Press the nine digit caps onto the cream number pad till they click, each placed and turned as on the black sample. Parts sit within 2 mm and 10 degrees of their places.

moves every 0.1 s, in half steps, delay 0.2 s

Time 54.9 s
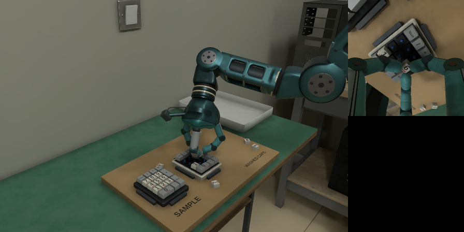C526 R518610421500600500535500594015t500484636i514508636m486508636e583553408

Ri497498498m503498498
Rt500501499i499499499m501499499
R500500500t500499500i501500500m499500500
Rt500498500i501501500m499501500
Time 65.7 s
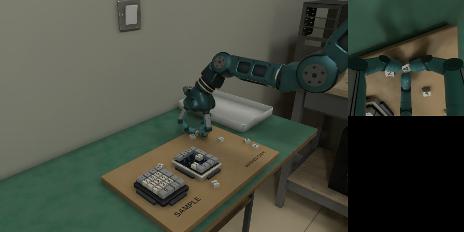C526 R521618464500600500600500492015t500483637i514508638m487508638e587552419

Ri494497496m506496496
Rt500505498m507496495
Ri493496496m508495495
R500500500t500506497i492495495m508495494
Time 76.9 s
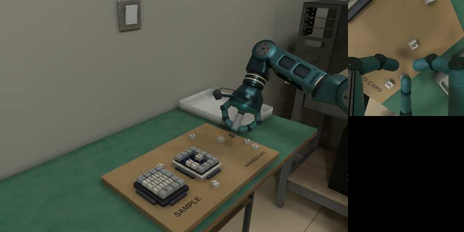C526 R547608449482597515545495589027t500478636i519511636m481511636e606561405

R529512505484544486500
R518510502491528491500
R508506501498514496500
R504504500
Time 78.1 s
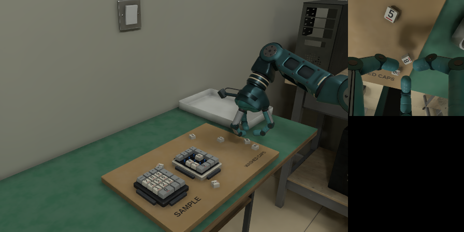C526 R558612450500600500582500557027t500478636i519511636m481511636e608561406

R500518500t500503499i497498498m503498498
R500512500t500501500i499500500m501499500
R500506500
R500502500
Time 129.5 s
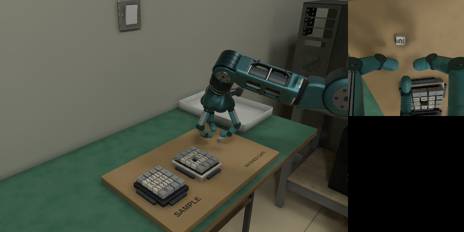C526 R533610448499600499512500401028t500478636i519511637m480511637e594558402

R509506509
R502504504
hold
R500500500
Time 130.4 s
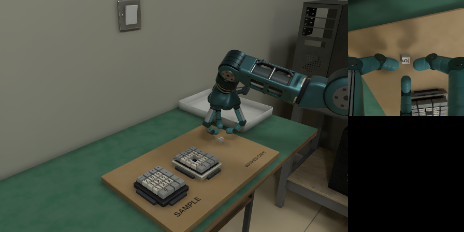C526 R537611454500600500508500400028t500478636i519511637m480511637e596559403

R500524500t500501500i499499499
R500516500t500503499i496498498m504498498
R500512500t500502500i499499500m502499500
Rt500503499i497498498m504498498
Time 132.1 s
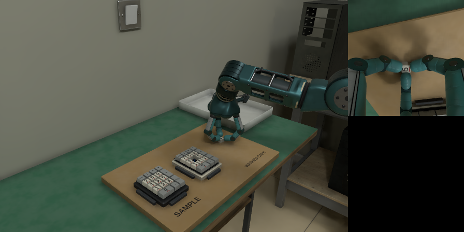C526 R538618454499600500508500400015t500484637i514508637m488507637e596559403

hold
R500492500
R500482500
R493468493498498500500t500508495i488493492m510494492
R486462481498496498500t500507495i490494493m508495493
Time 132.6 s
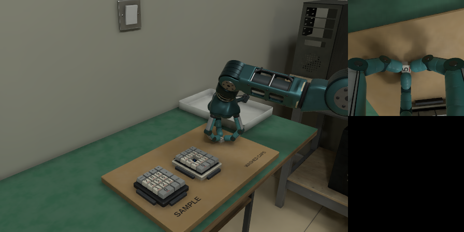C526 R538617454499600500508500400015t500484637i514508637m488507637e597559403

R474462461500494500500
R461470442500490500500
R452480427500488500500m508495494
R445488418500488498500i490493492
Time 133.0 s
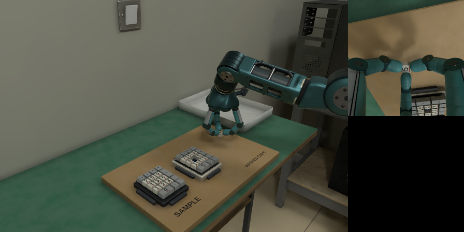C526 R535610450500600500510500400015t500484637i514508637m487507636e595559402

R442496414500486498500i490494493
R442500414498486500500
R449502421498488500500
R456504432498490500500
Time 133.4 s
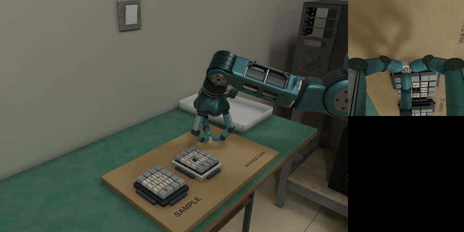C526 R524608434500600500519500402015t500484637i514508637m487507636e591558399

R468506451498492500500
R481506470498494500500
R491506487
hold
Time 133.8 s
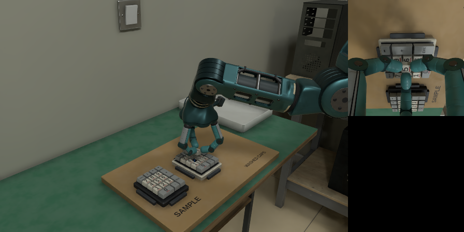C526 R515608420501600500526500403015t500484637i514508637m487507636e585556395

R500502500
hold
hold
R502504500504500500500t500505497i492494494m506496496
R502508500508500497500t500504497i494495495m505497497
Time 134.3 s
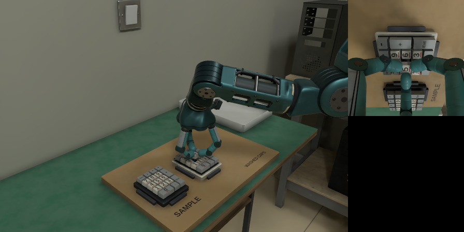C526 R514609418501600499527499404015t500484637i514508637m487507636e584555395

R502512500t500503498i495495496m504498498
R498512500i495496496m503498498
R500512500i496496496m502498498
Rt500502499i497497498m502499499
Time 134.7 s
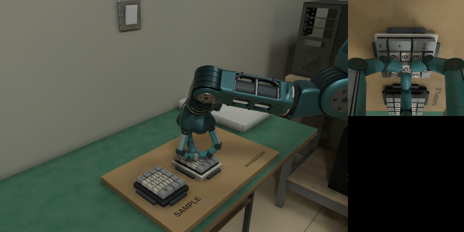C526 R514611418502600502527502404015t500484637i514508637m487507637e584555394

Rt500501500i499499500m501500500
R500500500t500499500i501500500m499500500
Rt500498500i501501500m499501500
Rt500497500i502501500m498501500
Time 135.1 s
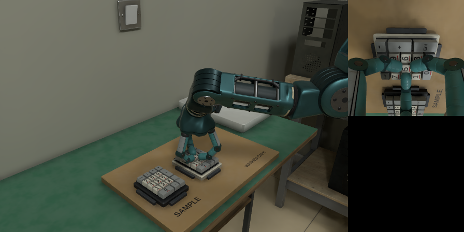C526 R514612418502600502527502404015t500484637i514508637m487507637e584555394

Rm498501500
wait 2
Rm499501500
Rt500501499i500500499
hold
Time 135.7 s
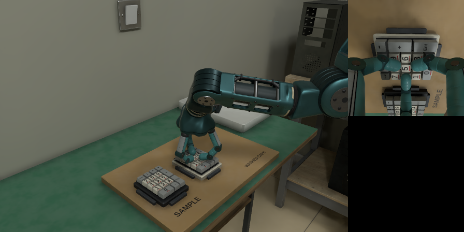C526 R514612418502600502527502404019t500481637i516509637m485508637e584555394

hold
R500496500498500502500
R500494500494500503500t500503500i497499500m503498500
Rt500505500i496497500m505497500
R498498498
Rt500504500i496497500m505497500
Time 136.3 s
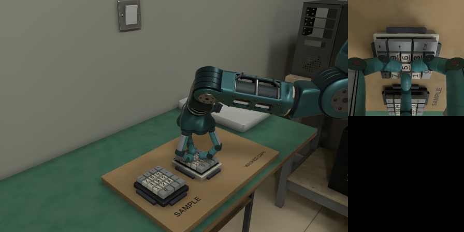C526 R514611418501600500527500404017t500484636i515508637m486508637e584556394

Rt500501499i498499498m503499498
Rt500507495i490494492m510494492
Rt500501500i498499499m502499499
Rt500506497i492496495m508495495
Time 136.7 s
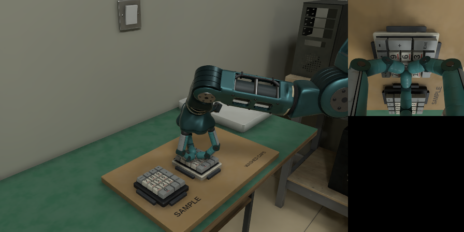C526 R514611418501600500527500404006t500488636i510506635m491505636e584555394

Rt500499502i501501503m498501503
Rt500501500i499499500m502499499
R500502500t500499502i501501503m498501502
R502508500
R502516500
R500520500
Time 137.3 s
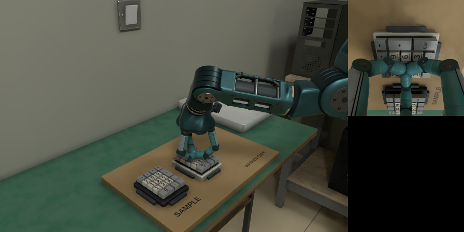C526 R514612418501600500527500404002t500490636i508505636m493504636e584555394

R500522500
R500522500500500500500m499501501
R500520502i500500501
R500508502
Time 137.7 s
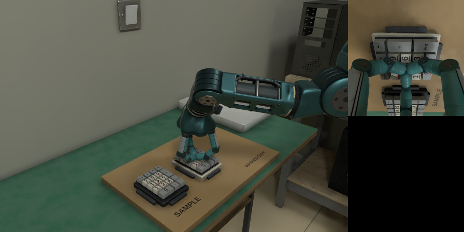C526 R514613418500600500527500404002t500490636i508505636m492505636e584555394

R500496500t500496502i504502502m495503502
R500488500t500488502i510506502m489506502
R500484500t500484502i513508501m486508501
Rt500491500i508504500m492505500
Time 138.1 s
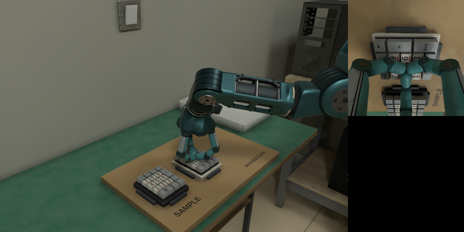C526 R514613418500600500527500404004t500490636i509505636m491505636e584556394

Rt500498499m498501500
R500498500t500502499i500500499
Rm501499499
hold
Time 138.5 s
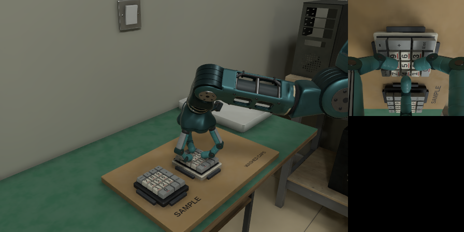C526 R514610418500600500527500404029t500477637i520511637m480511637e584556394

R500490500
R502476500t500497499i502501500m497502500
R502446502t500491499i507504500m492504500
R505422506t500492500
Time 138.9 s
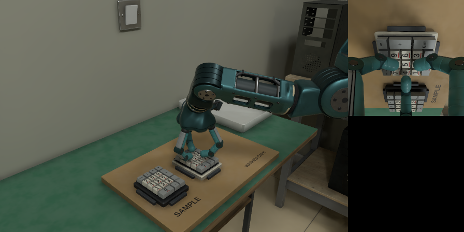C526 R514609418500600500527500404028t500478637i519511636m481511636e584556394

R505414508
R507426507
R507446507
R505468506
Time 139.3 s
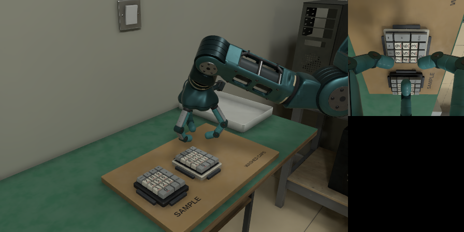C526 R515596419500600500527500404043t500470636i526515636m474515636e583555395

R502484502
hold
hold
hold
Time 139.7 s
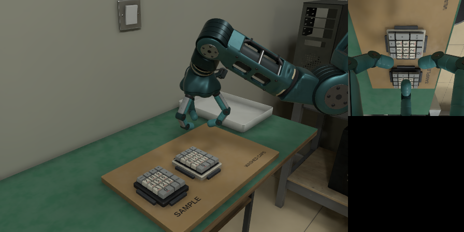C526 R516588420500600500527500404044t500469637i526515636m474515636e582554395

Rt500498502i502501502m498501502
Rt500487511i512507511m488507511
Rt500468516i529517517m472516517
Rt500455512i537522513m463521513
Rt500467505i532519505m468519505
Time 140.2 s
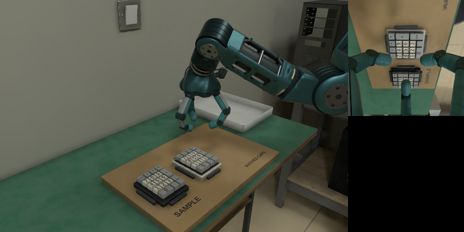C526 R516588419500600500527500404062t500460645i534519644m466520644e581554395

Rt500479499i520511499m480511499
hold
hold
hold
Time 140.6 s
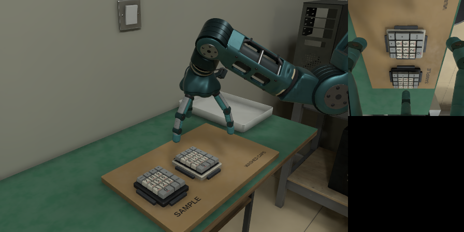C526 R516588419500600500527500404148t500418653i572541653m429541653e581554395

Rt500499500
hold
hold
hold
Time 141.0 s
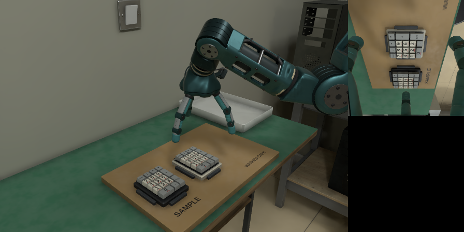C526 R516588419500600500527500404148t500416652i573542652m427542653e581554395

hold
hold
hold
hold
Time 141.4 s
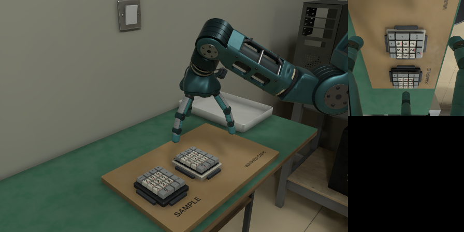C526 R516588419500600500527500404148t500415652i573542652m427542653e581554395

hold
hold
hold
hold
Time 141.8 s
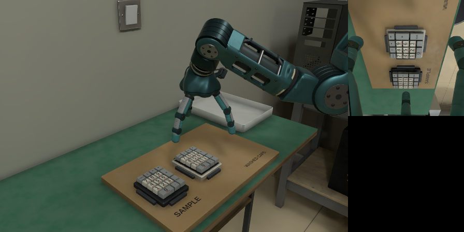C526 R516588419500600500527500404148t500415652i573542652m427542653e581554395

done
